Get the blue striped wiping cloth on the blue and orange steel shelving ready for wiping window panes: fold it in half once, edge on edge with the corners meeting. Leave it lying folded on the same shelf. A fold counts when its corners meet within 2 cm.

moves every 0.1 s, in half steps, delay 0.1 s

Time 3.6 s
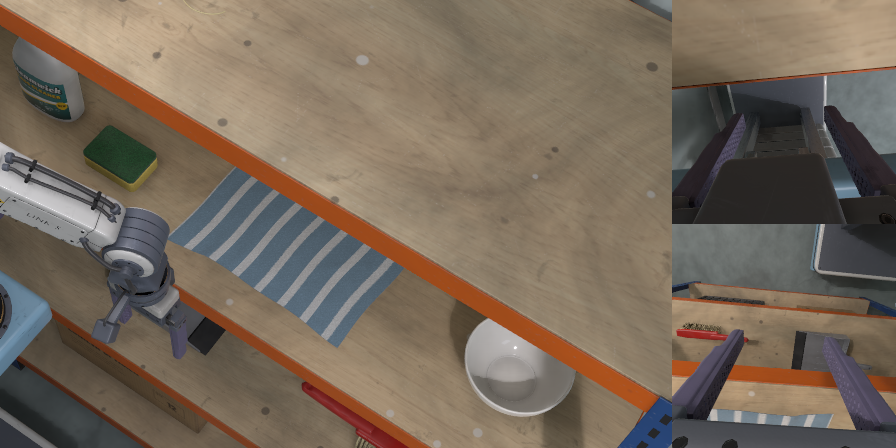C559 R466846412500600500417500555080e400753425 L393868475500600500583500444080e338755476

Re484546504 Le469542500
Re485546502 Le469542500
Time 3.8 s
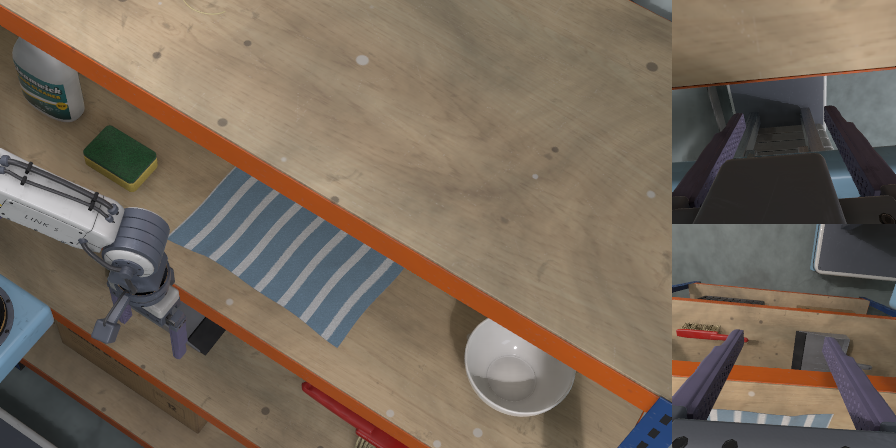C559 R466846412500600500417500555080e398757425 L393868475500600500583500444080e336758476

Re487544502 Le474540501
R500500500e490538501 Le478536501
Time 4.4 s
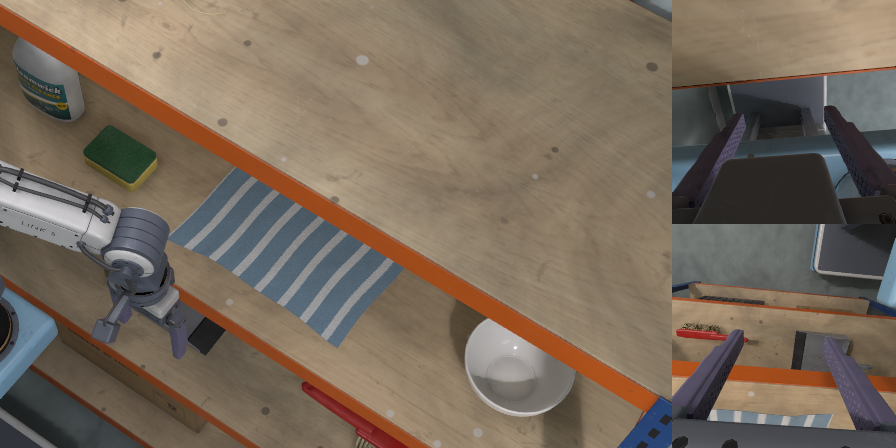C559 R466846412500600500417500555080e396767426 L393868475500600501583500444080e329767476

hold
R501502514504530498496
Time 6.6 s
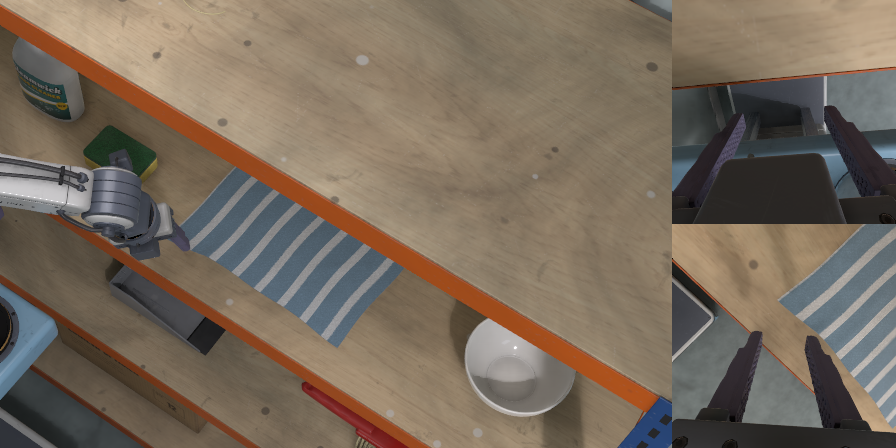C559 R469848447519594527597479507040e386768424 L393868475500600501583500444080e329768476

R503500542528580519496
R503500542528578519500
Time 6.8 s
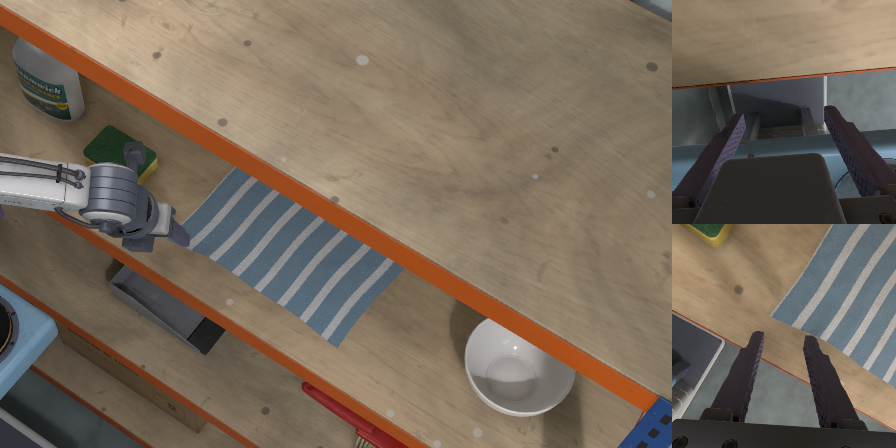C559 R469848451521593530597484481036e385768424 L393868475500600501583500444080e329768476

R502500539528574519500
R502500527520552512500
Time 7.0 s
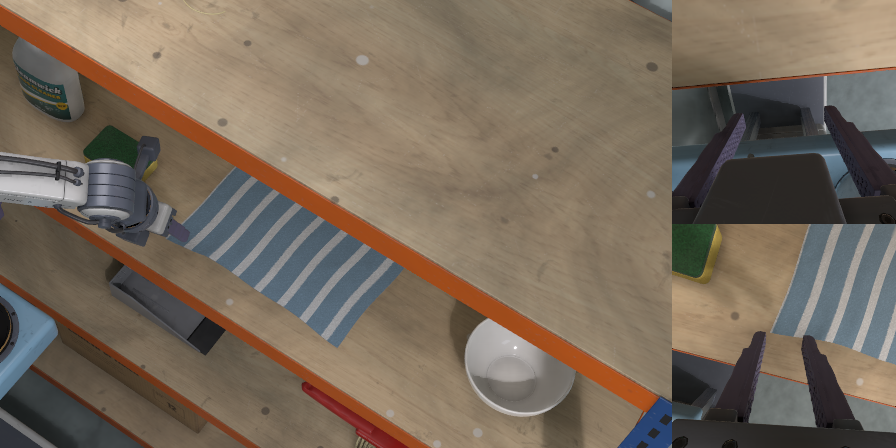C559 R469848455523592533590493457036e385768423 L393868475500600501583500444080e329768476

R501500514510526506500
hold
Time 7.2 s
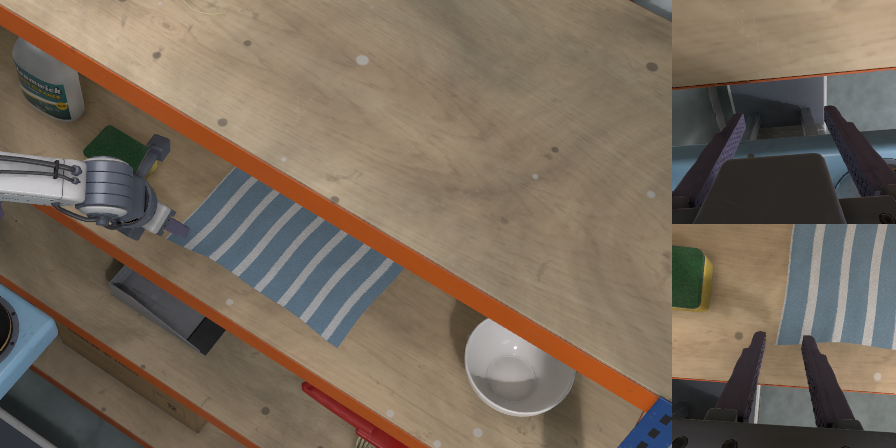C559 R469848457524591534582499443036e385769423 L393868475500600501583500444080e329768476

hold
hold
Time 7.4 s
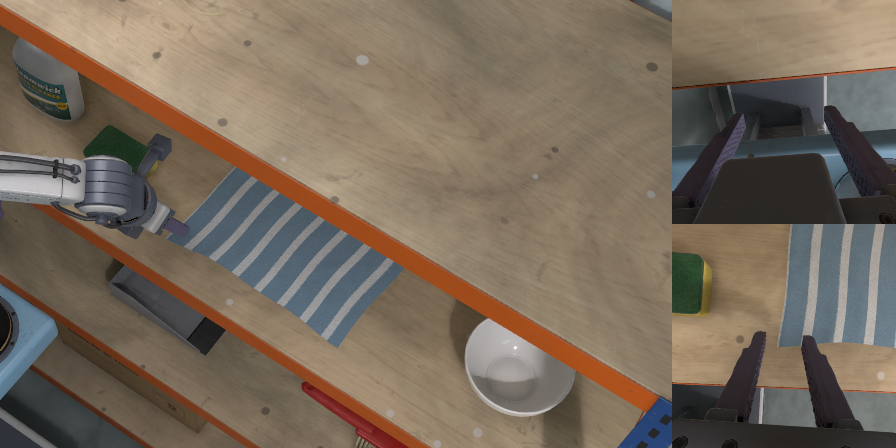C559 R469848457525591535582500442036e384769423 L393868475500600501583500444080e329768476

R501502498500500500488
R507514497
R513526498
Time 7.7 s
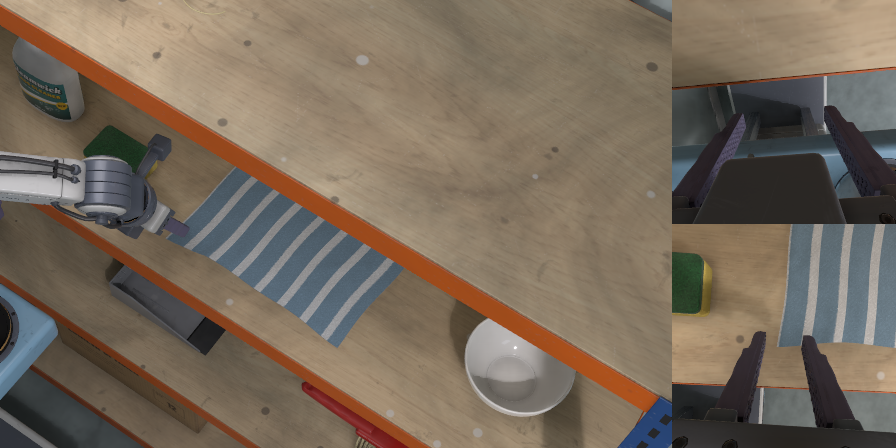C559 R469848457525591535582500442026e384769423 L393868475500600501583500444080e329768476

R518538497
R518542497
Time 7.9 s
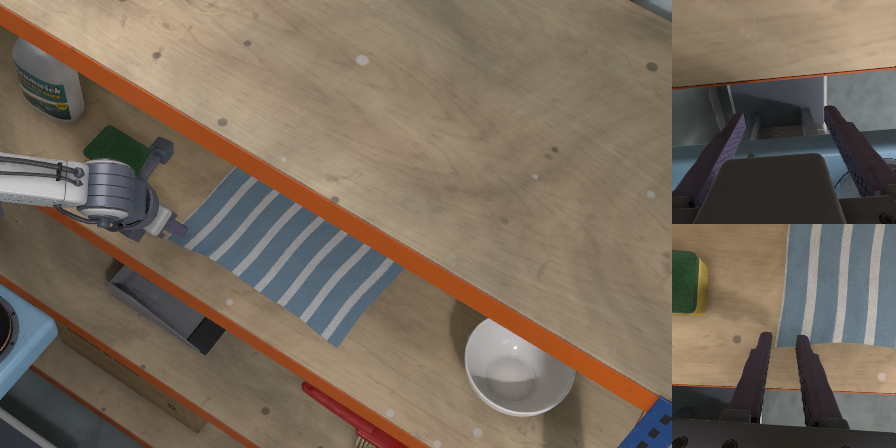C559 R470850457525591534582500442024e386768423 L393868475500600501583500444080e329768476

R513534498
R505522499
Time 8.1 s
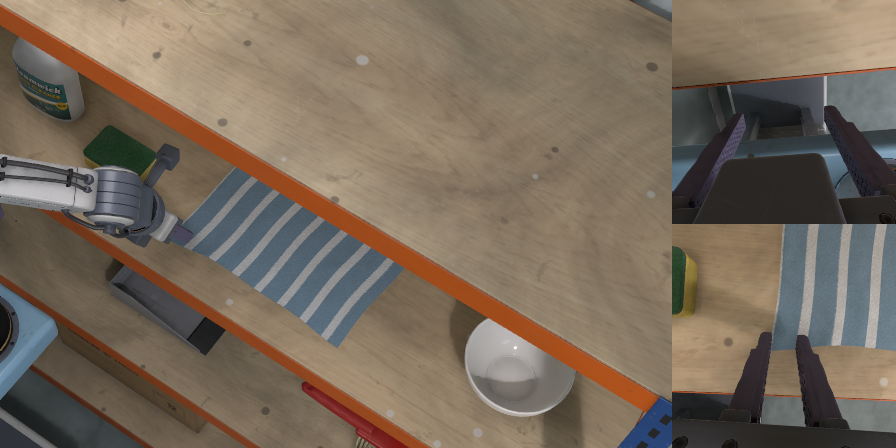C559 R472854457524591535582500442024e389768424 L393868475500600501583500444080e329768476

R500512500
R500508500
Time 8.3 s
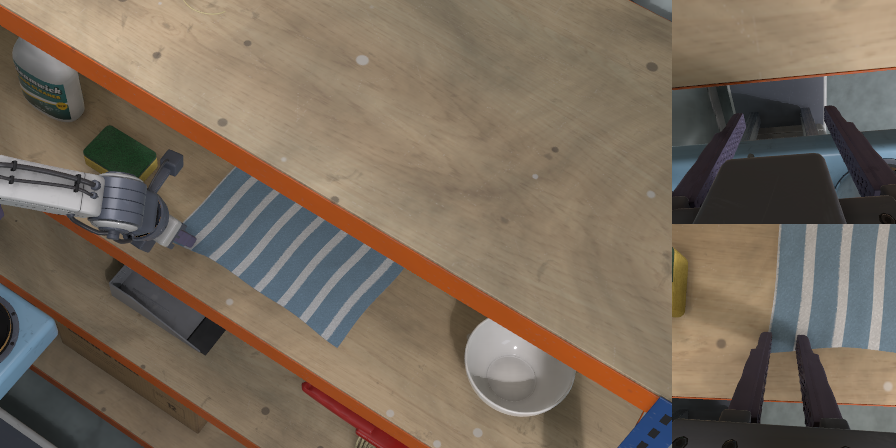C559 R473856457524591535582500442024e391768424 L393868475500600501583500444080e329768476

R500508500
R500508500500500500493
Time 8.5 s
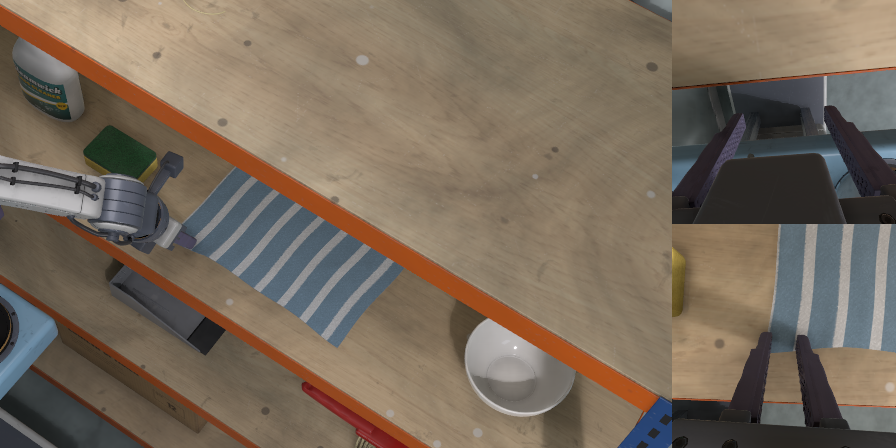C559 R473857457525591535582500442024e391768424 L393868475500600501583500444080e329768476

R500510500503500499500
R498510499504500498496
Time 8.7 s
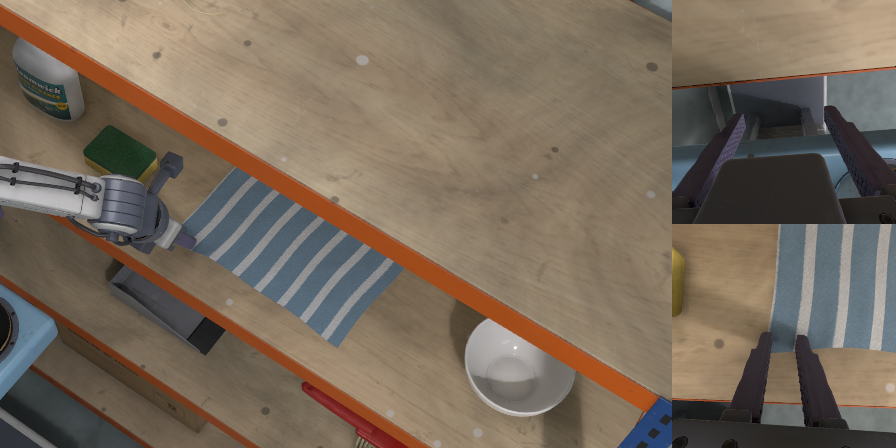C559 R473857457525590535582500442017e392768424 L393868475500600501583500444080e329768476

R498508499507500497500
R497506501507500497494
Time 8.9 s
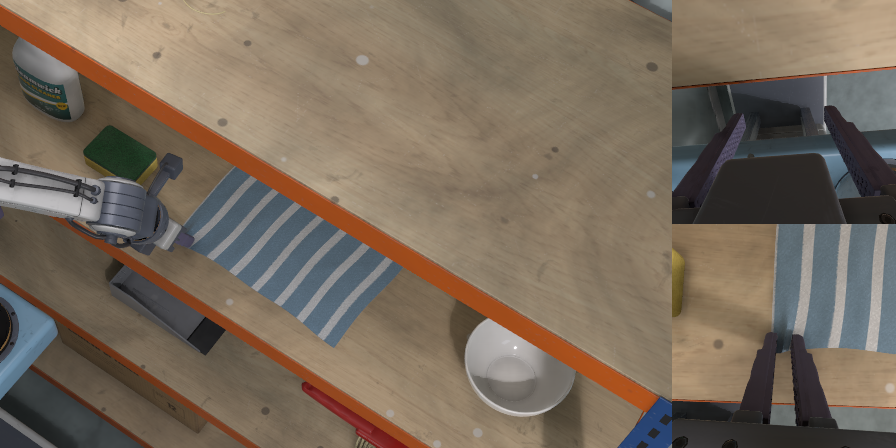C559 R473857456526590536582500442014e391768424 L393868475500600501583500444080e329768476

R497506501507500497500
R497506501507500497495
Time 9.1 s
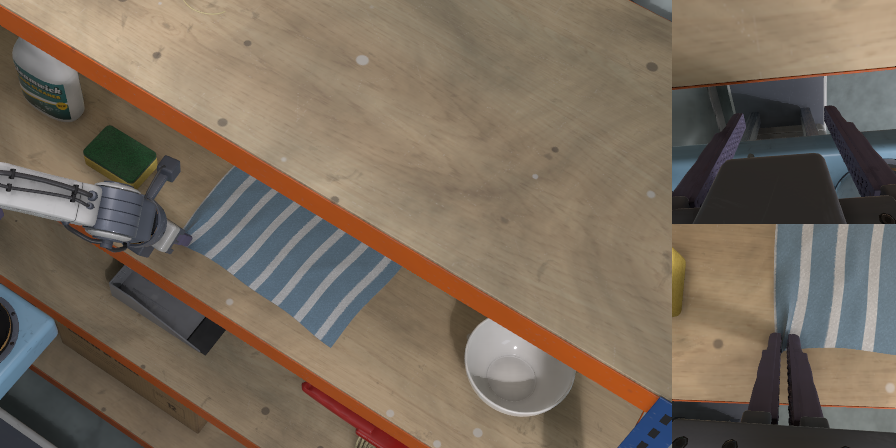C559 R473857456527589538582500442006e390768424 L393868475500600501583500444080e329768476

R497506501507500497500
R499508502505500496500
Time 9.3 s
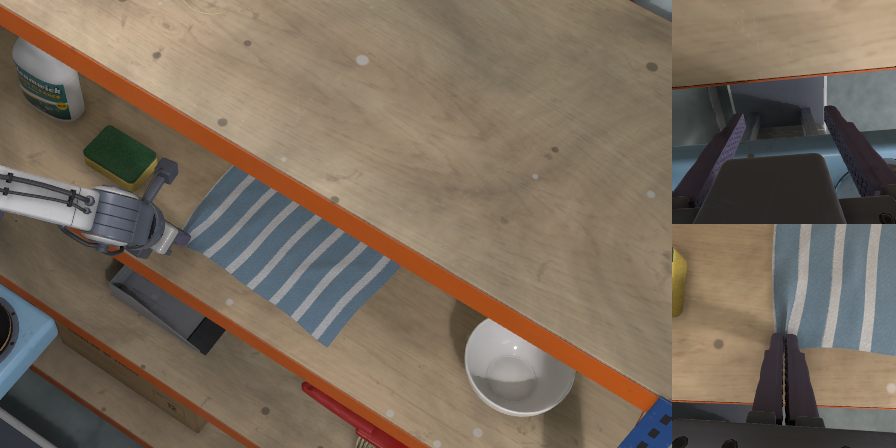C559 R473857456528587540582500442002e390768424 L393868475500600501583500444080e329768476

R499508502504500498500
hold
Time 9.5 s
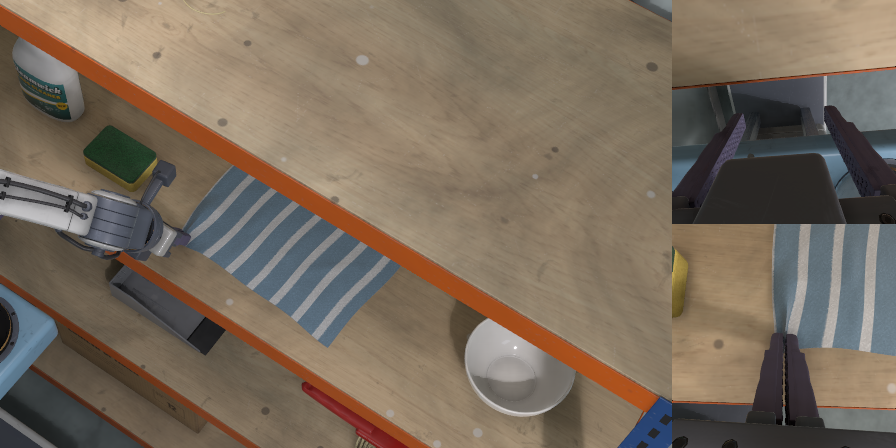C559 R473857456530586541582500442002e389768424 L393868475500600501583500444080e329768476

hold
hold
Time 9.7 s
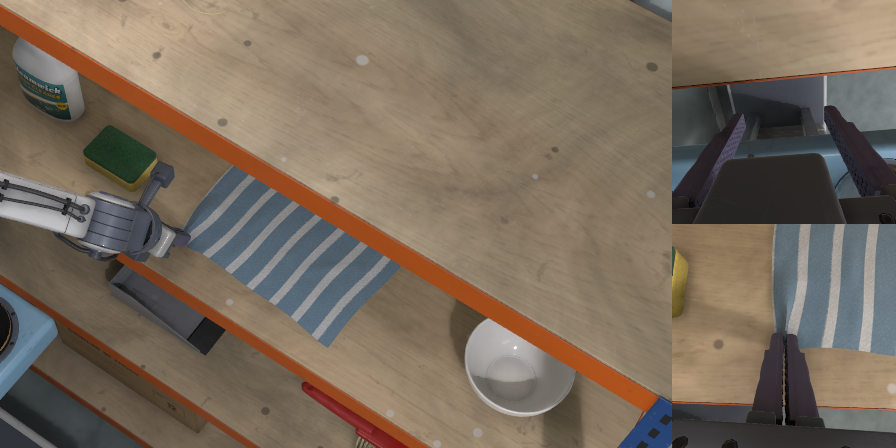C559 R473857456530586542581500442002e389768424 L393868475500600501583500444080e329768476

R516478508
R534450514499502502500
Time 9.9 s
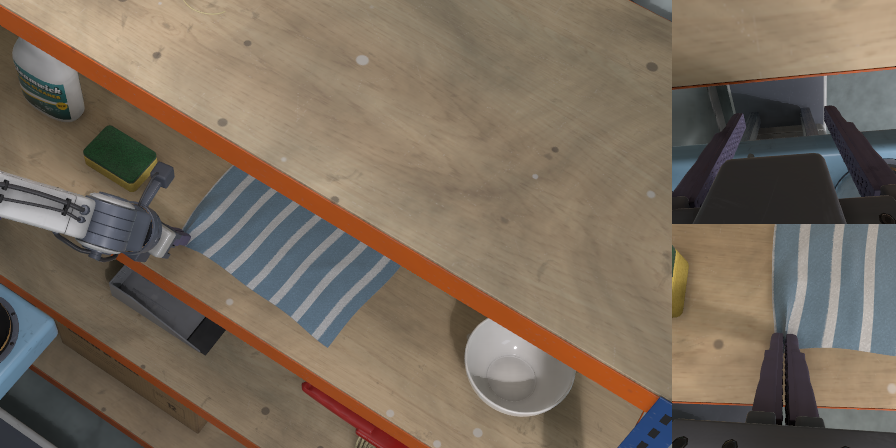C559 R473857456530585542581500442002e389768424 L393868475500600501583500444080e329768476

R552424518
R556418515498504496500
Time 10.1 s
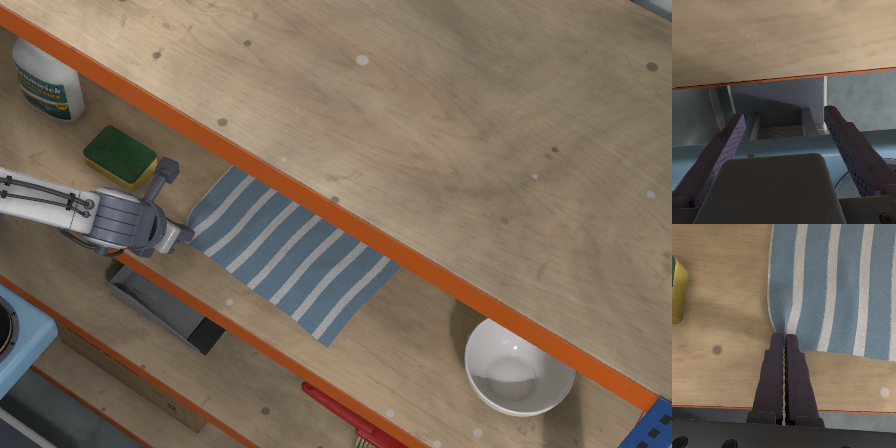C559 R475853458530586542581500442002e390768424 L393868475500600501583500444080e329768476

R566424510495502490500
R575430504493502481500
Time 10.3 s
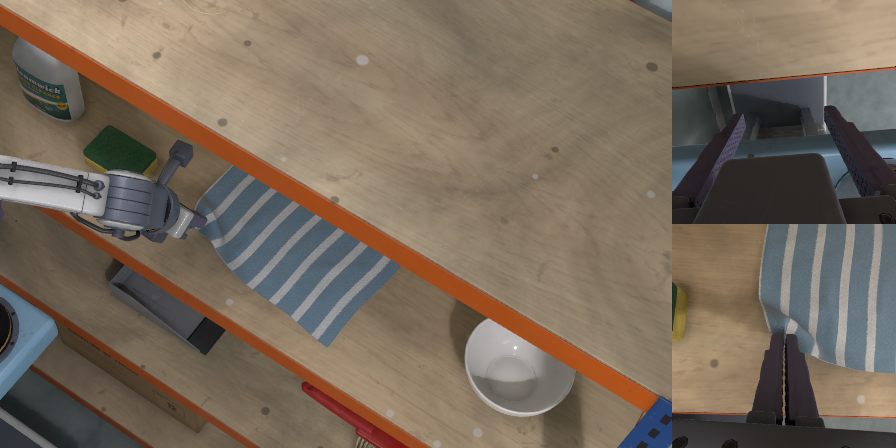C559 R480846459530586541581499441002e392768424 L393868475500600501583500444080e329768476

R581438493491500476500
R583444483490500475500
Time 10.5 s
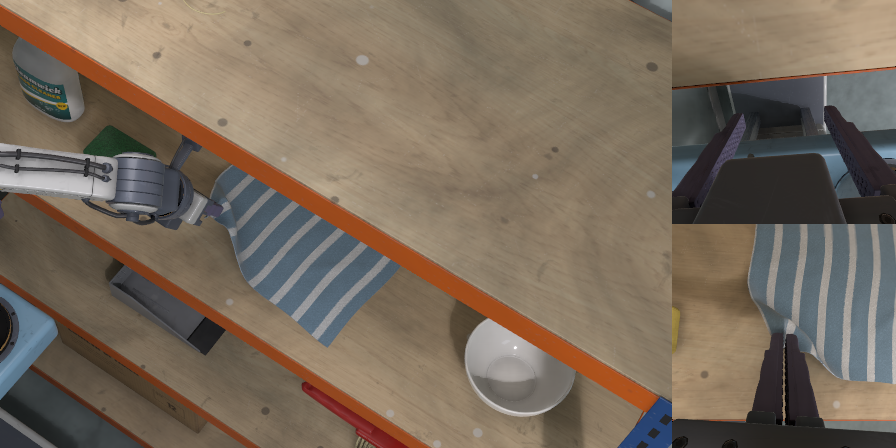C559 R487840460535585539580494441002e394767424 L393868475500600501583500444080e329768476

R579456462491500476500
R574470444494498480500
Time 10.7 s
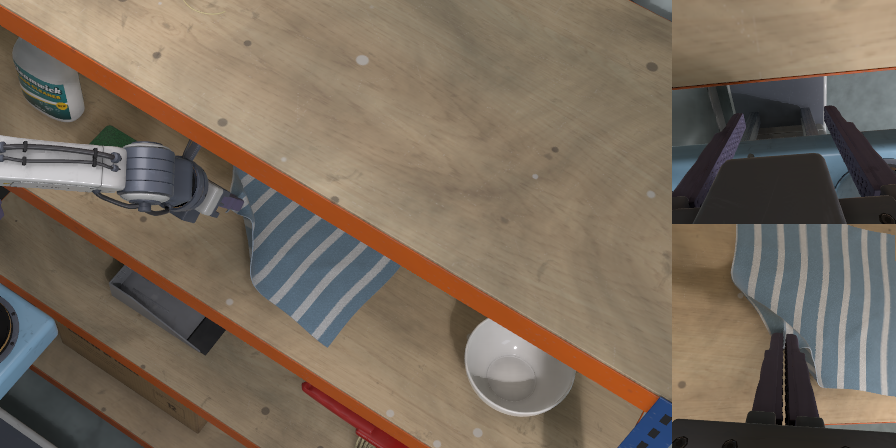C559 R494834458541584536580486441002e397767425 L393868475500600501583500444080e329768476

R564484429497496486500
R557496422501494494500
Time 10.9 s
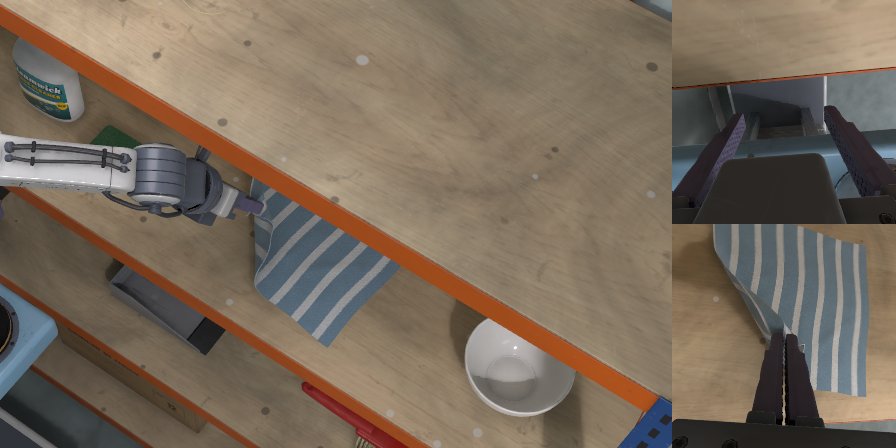C559 R501831454546582535579480442002e399767425 L393868475500600501583500444080e329768476

R550508418505490503500
R543514421507490507500
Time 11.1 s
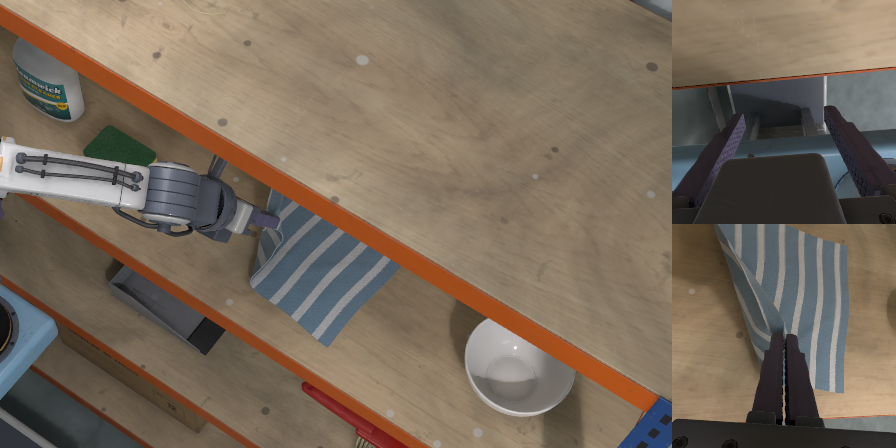C559 R506831447547581535580478443002e403768425 L393868475500600500583500444080e329768476

R527512444505492508500
R512506472502496504500
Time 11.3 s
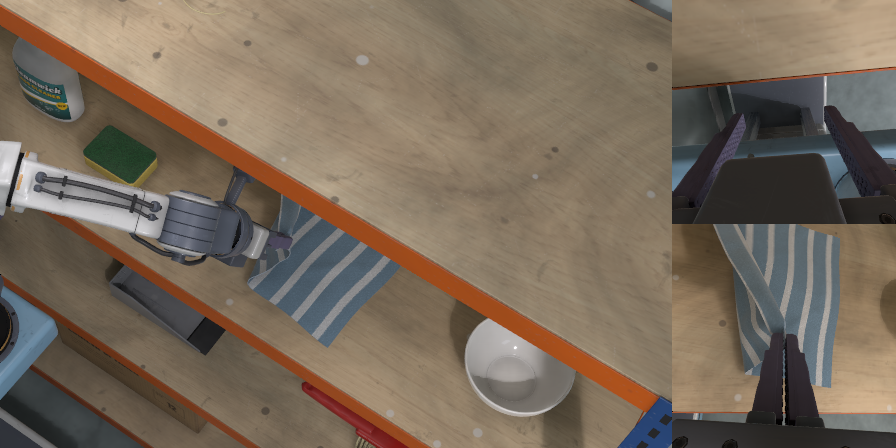C559 R510832440544581539582481446002e410768424 L393868475500600500583500444080e329768476

hold
hold
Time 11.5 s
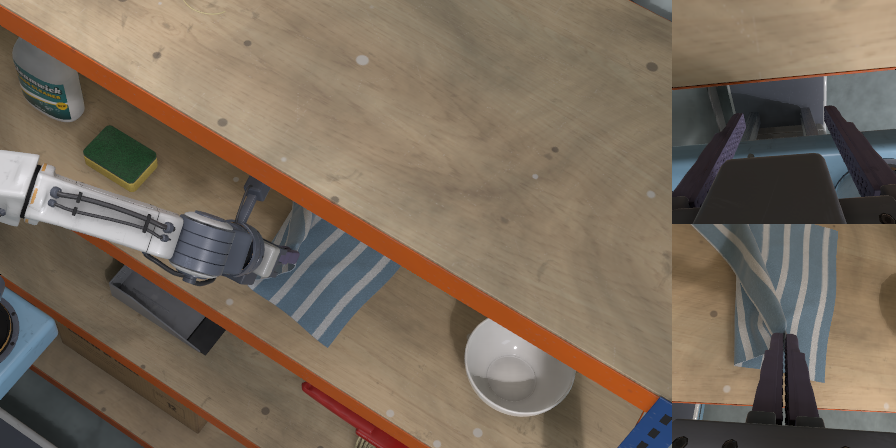C559 R512833437542581541583483447002e413769423 L393868475500600500583500444080e329768476

hold
hold
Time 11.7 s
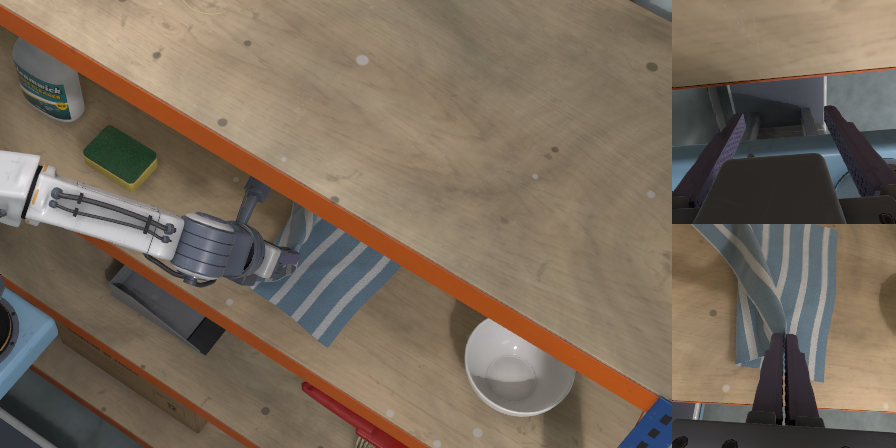C559 R512833436542581541583483447002e414769422 L393868475500600501583500444080e329768476

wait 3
R510508476503498507500
R519518453505494515500
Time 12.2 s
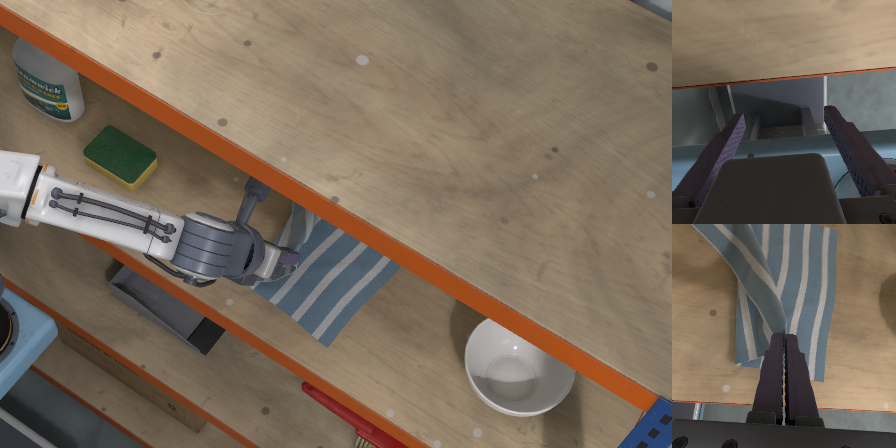C559 R512833436542581541583483447002e414769422 L393868475500600501583500444080e329768476

R526532441508492521500 L501500498
R524542445508492521500
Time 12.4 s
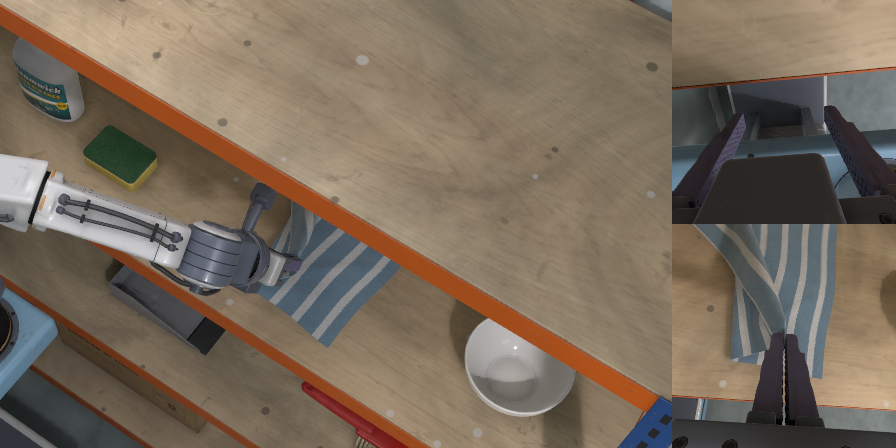C559 R513834433539582542584487448002e418770421 L393868475500600501583500444080e329768476

R522552452507492523500
R518560459507494523500
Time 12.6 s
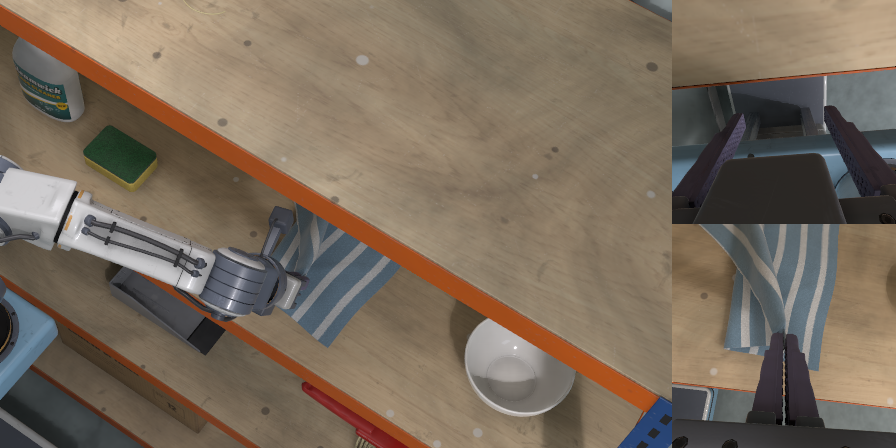C559 R516837428532583546586494450002e426772418 L393868475500600500583500444080e329768476

R513560471504494524500
R508558479504494521500
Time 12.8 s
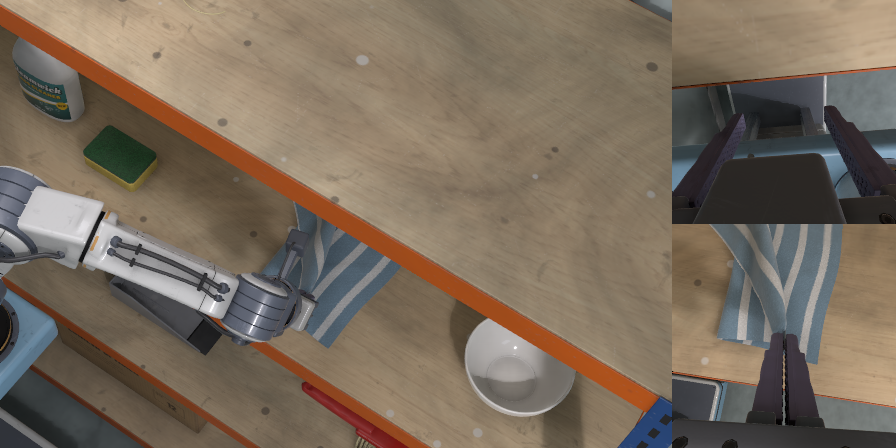C559 R518842424525584548588502452002e433776415 L393868475500600500583500444080e329768476

R506554487504494521500
R503550490505494519520
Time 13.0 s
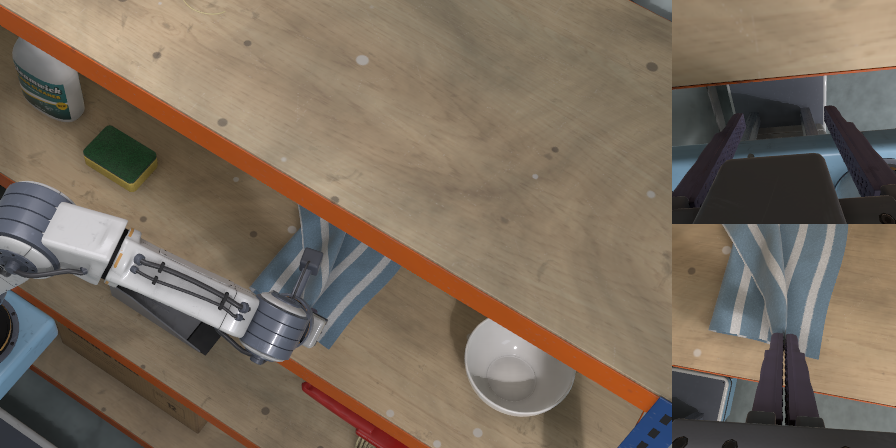C559 R518848422518585549588508454002e438779412 L393868475500600500583500444080e329768476

R503534495
R501514498501498505500
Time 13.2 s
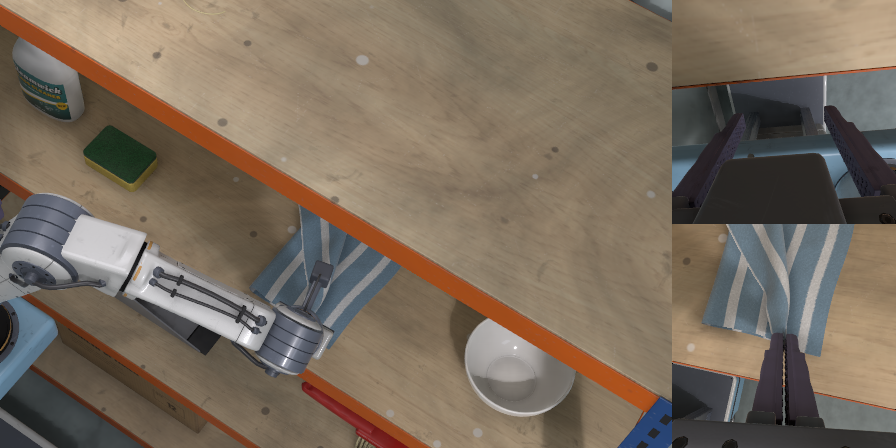C559 R519852421511585551588515455004e443782410 L393868475500600501583500444080e329768476

hold
hold
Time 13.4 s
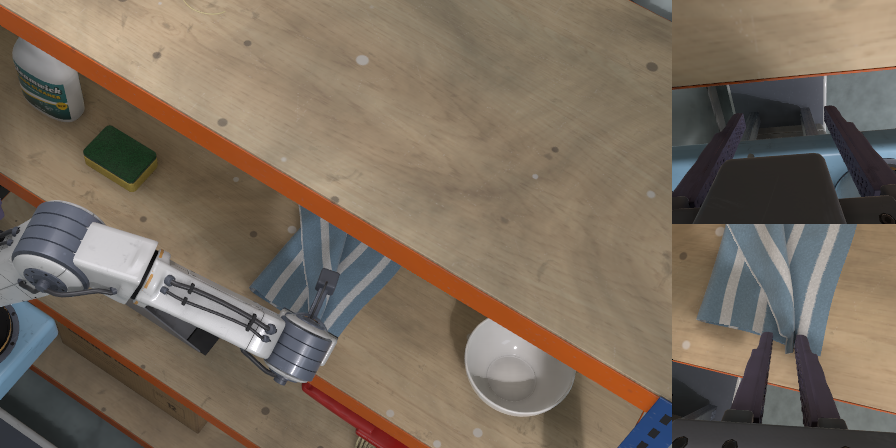C559 R519854421509585551588517456022e445784410 L393868475500600501583500444080e329768476

hold
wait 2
R503464514499490497507
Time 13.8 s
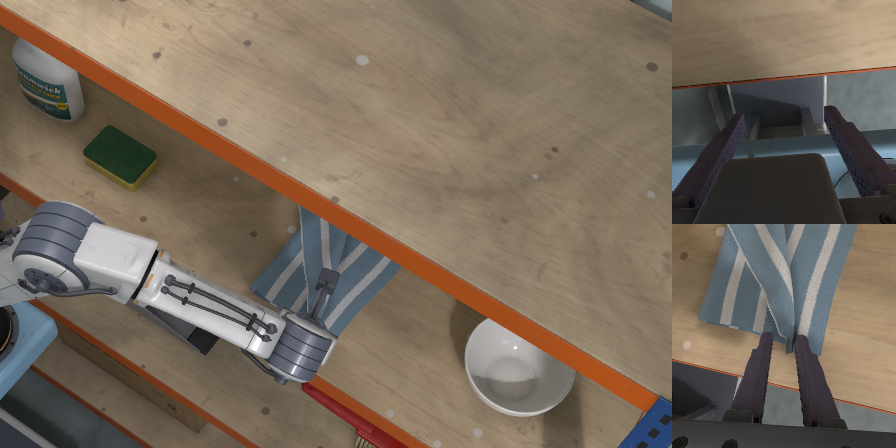C559 R519854421509585551588517456022e445784410 L393868475500600501583500444080e329768476

R506434532497482493511
R503428560496474488500
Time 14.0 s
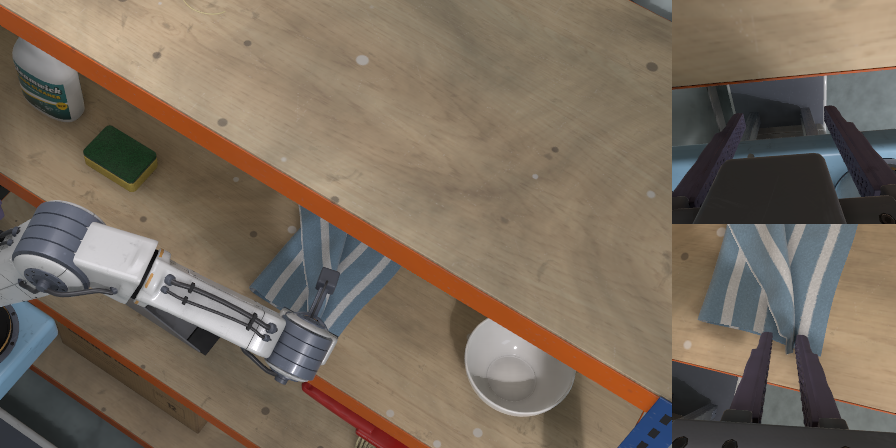C559 R519853421508585552589517458029e445784410 L393868475500600501583500444080e329768476

R496448584496470488503
R491468602497468486500
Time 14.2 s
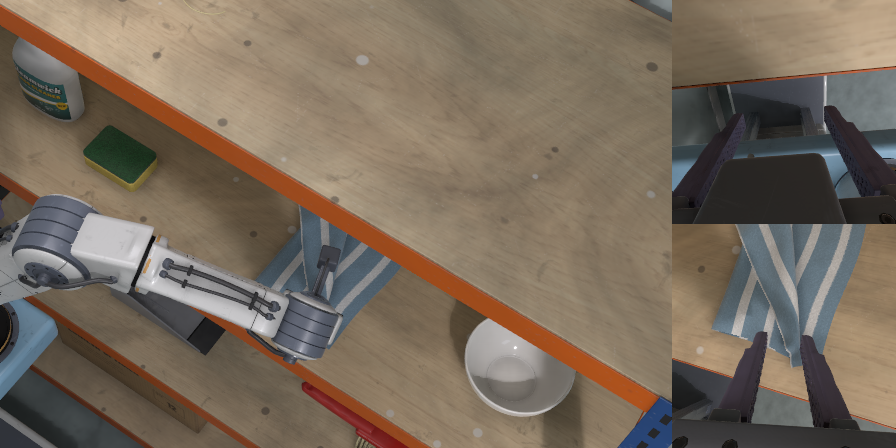C559 R520846426507586551592513464033e445783412 L393868475500600501583500444080e329768476

R488478612498468487503
R486486615498468487500
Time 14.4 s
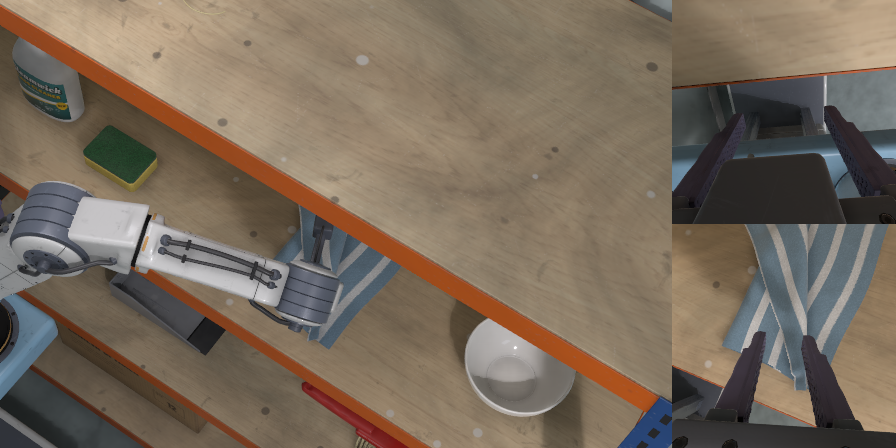C559 R519842434506586550596509473036e443781416 L393868475500600501583500444080e329768476

R488490617498470487500
R488498617499474490500
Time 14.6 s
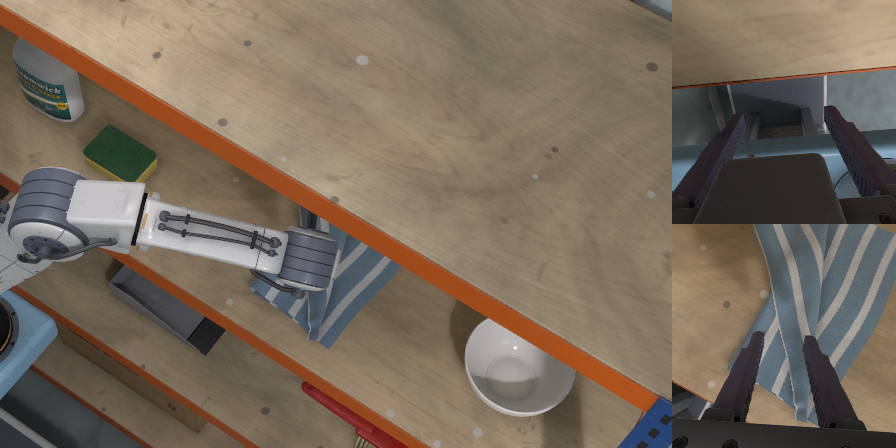C559 R518841445504586550598505483039e442780420 L393868475500600501583500444080e329768476

R488508617500478493500
R488518617499482497500
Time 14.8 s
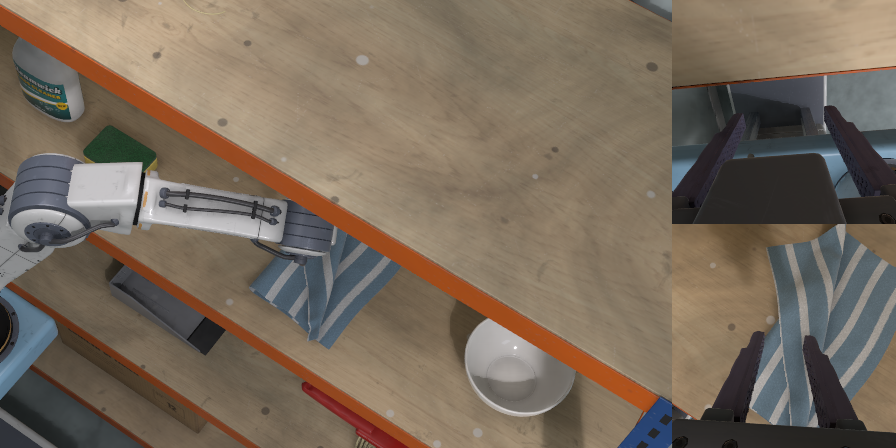C559 R517841455503587550600501492039e442780424 L393868475500600501583500444080e330768476

R489524615501486498500
R489526615500488500500
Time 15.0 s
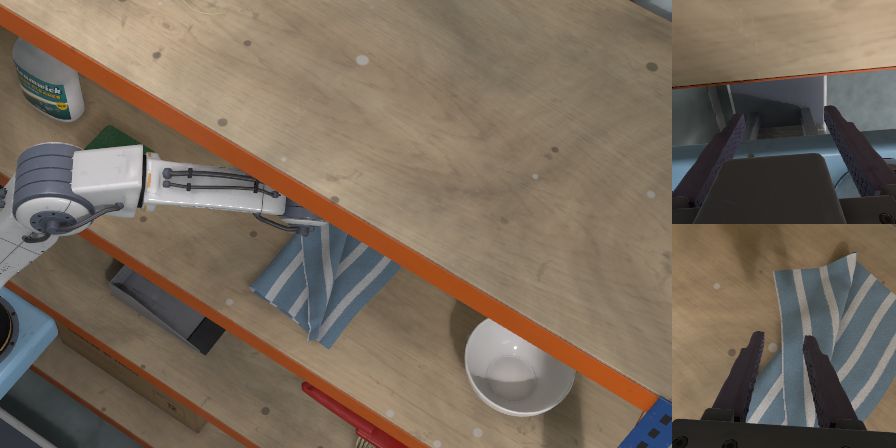C559 R516842466501587550600500498039e442780428 L393868475500600501583500444080e329768476

R488526608500488500500
R492518575
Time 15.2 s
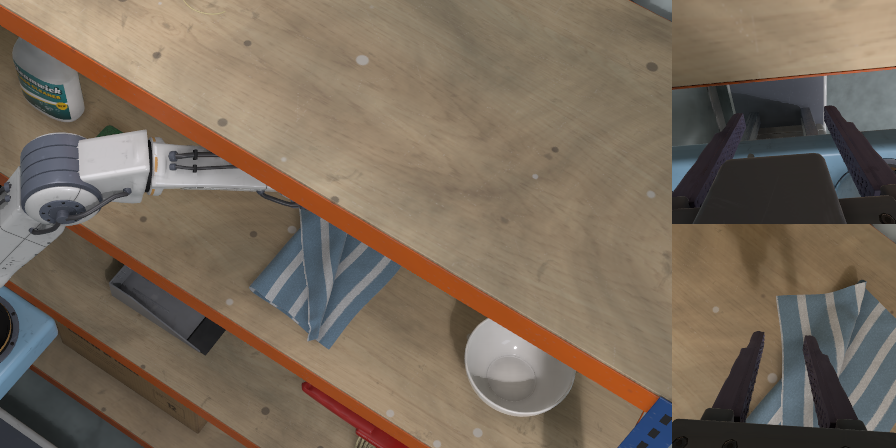C559 R515844476499587550600500502039e443781432 L393868475500600501583500444080e329768476

hold
R499500509
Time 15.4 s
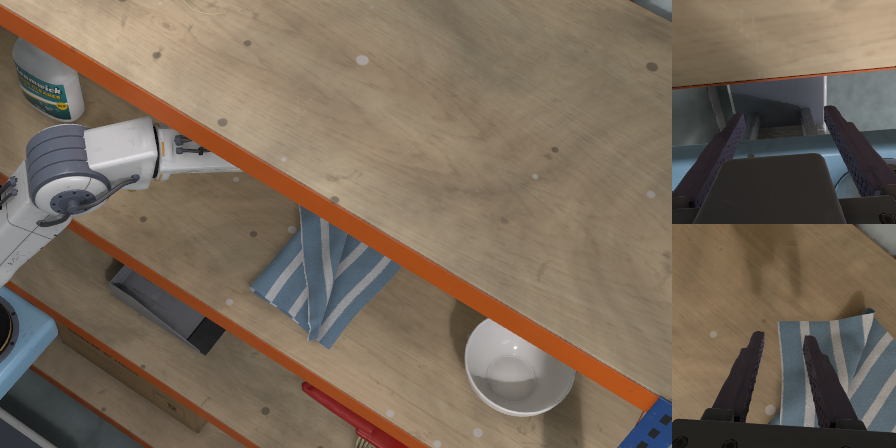C559 R514847484497587549600500505039e444782436 L393868475500600501583500444080e329768476

hold
hold
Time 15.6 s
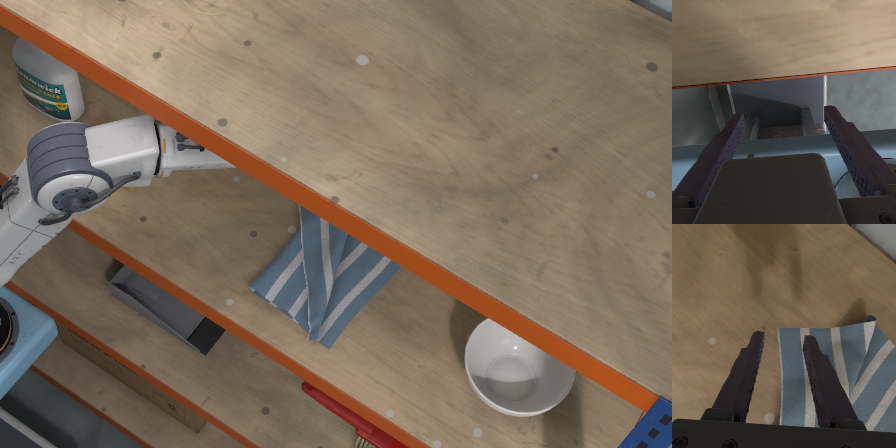C559 R514847485497587549600500505039e445782436 L393868475500600501583500444080e329768476

R502502501502500501485
R507516504
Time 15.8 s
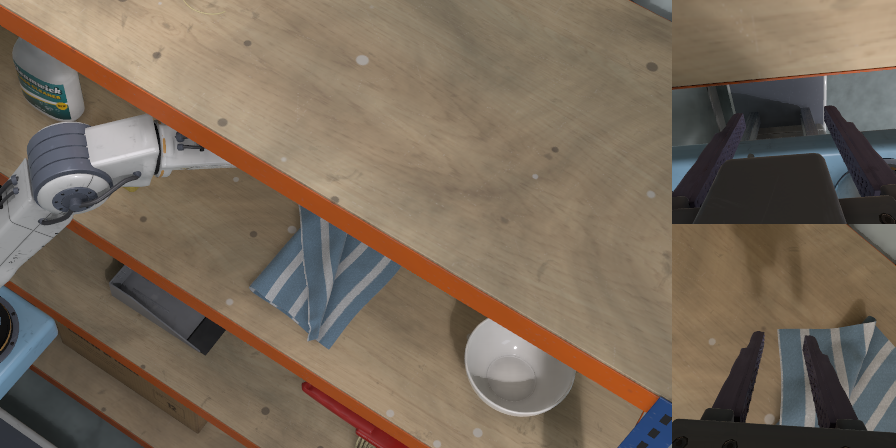C559 R514847486497587549600500505037e444782436 L393868475500600501583500444080e329768476

R511532509
R513546513
